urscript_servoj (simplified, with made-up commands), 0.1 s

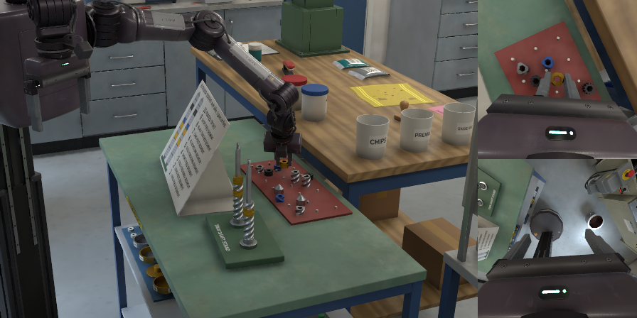R joints -20 142 48 117 -77 49 154, 397 -198 468, 0 0 -100, 0 -100 0, 110. L joints 76 63 -120 57 -62 -11 26, 376 667 55, -21 46 -87, 91 42 1, 26. Torso joints 828. Base. Camera 1398 -1026 924, -53 75 -40, 82 58 0
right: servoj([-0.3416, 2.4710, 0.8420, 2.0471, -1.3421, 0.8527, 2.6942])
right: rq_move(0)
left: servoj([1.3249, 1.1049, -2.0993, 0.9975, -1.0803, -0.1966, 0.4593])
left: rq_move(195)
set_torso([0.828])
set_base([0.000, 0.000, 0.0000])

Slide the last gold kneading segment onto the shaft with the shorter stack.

right: servoj([-0.3392, 2.4719, 0.8408, 2.0433, -1.3450, 0.8557, 2.6890])
left: servoj([1.4832, 1.1600, -2.1565, 1.1186, -1.1697, -0.2374, 0.4556])
left: rq_move(218)
set_torso([0.827])
set_base([0.000, 0.000, -0.0002])
